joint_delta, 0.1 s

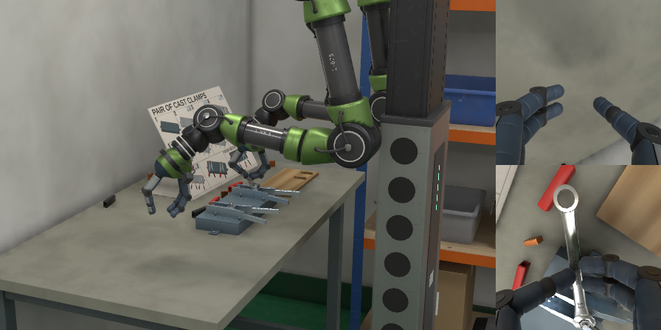R joints 7 -19 110 33 -61 128, 406 -202 863, 5 5 -100, -81 -58 -7, 4, tips 0 -11 129, 12 9 131, -12 10 131. L joints 2 -23 121 -38 -60 -119, 412 295 928, 25 6 -97, 60 78 20, 34, tips 0 26 146, 12 -25 147, -12 -25 147. Torso joints 739. Base. Camera -484 1830 1549, 39 -88 -28, -92 -40 0

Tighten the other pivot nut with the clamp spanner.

R496473520453551587496t500522481i500482487m500482488 L500500500500500500501t500500500i500500500m500499500 B500500500
